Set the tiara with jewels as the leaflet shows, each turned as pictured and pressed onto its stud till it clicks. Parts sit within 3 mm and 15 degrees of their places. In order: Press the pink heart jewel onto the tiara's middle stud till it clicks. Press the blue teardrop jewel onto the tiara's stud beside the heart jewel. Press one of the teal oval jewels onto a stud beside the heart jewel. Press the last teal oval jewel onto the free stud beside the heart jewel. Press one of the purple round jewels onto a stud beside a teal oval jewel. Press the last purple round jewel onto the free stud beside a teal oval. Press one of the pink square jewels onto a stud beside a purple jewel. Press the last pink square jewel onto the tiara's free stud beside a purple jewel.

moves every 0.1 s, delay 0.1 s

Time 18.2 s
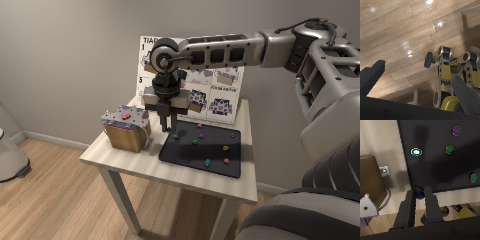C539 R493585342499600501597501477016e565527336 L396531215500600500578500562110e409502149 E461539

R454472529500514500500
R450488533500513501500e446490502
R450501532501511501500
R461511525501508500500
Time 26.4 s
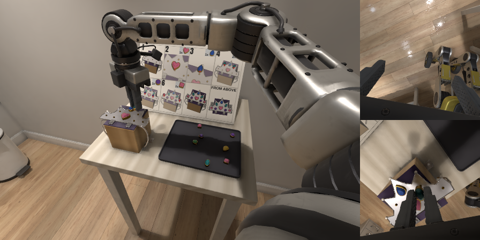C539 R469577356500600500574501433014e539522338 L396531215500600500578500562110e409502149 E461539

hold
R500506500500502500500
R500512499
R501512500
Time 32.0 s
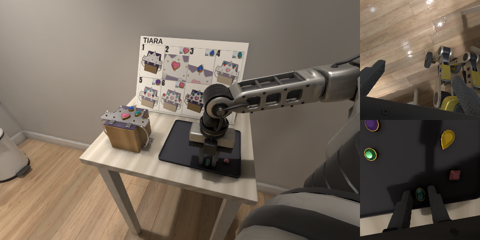C539 R523608328500600500597500475027e593536321 L396531215500600500578500562110e409502149 E461539

hold
hold
hold
hold
R499488500
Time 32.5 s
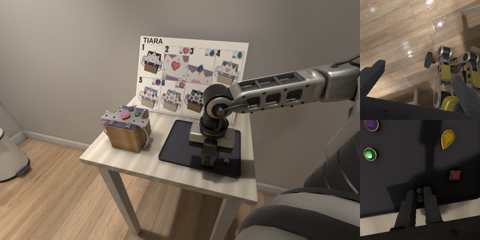C539 R523608328500600500597500475014e593537321 L396531215500600500578500562110e409502149 E461539

R496474502500499500500
R484462507500496500500
R472457513500493500500e475484518
R462459518500492499500e464479525
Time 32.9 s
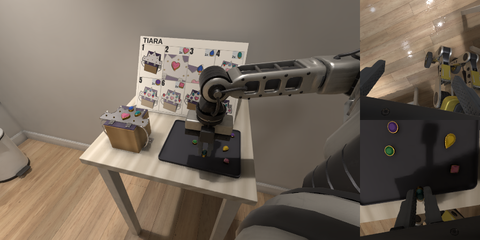C539 R518596330499600500598501478014e591535322 L396531215500600500578500562110e409502149 E461539

R456464521500491499500e455480526
R451471522500490500500e452482523
R448477523500489501500
R447481524500489501500
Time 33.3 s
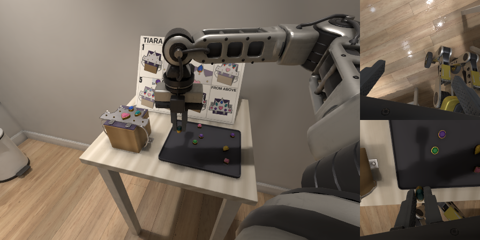C539 R499581339500600500600500492014e573526333 L396530215500600500578500562110e409502149 E461539

R446485525500489500500
R446489526501490500500
R445493526501490501500
R445497526501491501500
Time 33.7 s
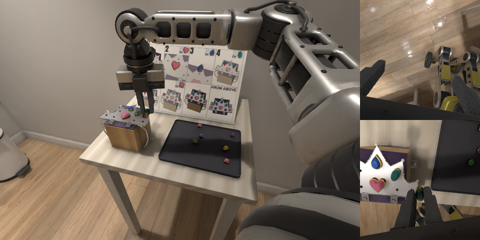C539 R476575350501600499600499508014e550522338 L396530215500600500578500562110e409502149 E461539

R447501525501492501500
R458505520501494500500
R473507514501496500500
R487505508
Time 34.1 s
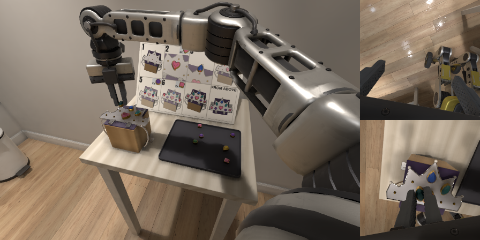C539 R456575359501600499598499519014e526523336 L396530215500600500578500562110e409502149 E461539

hold
hold
hold
hold
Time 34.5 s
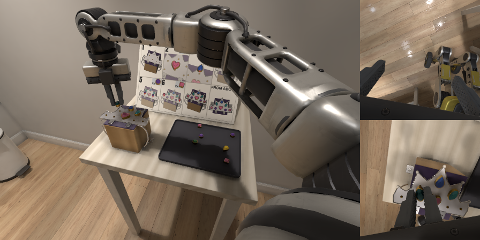C539 R454576360500600500598500520014e521524335 L396530215500600500578500562110e409502149 E461539

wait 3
R500506501
R500512500
R500512500
R500508500
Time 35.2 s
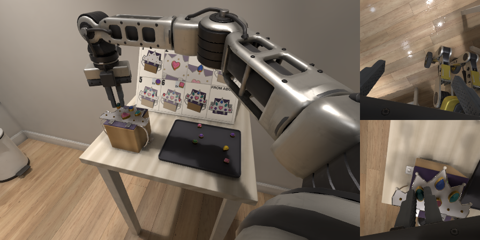C539 R454579360500600500598500520014e521525336 L396530215500600500578500562110e409502149 E461539

R500506500
R500506500
R500506500
R500505500
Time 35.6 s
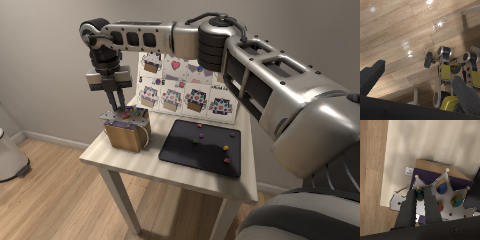C539 R454582360500600500598500520014e522526336 L396530215500600500578500562110e409502149 E461539

hold
R501504501
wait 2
R501502501e500498500
R501500501e499497500
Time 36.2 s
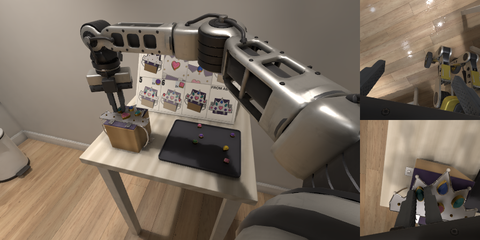C539 R454582360500600500598500520014e522527336 L396530215500600500578500562110e409502149 E461539

R500499501e500496499
Re500498499
hold
hold
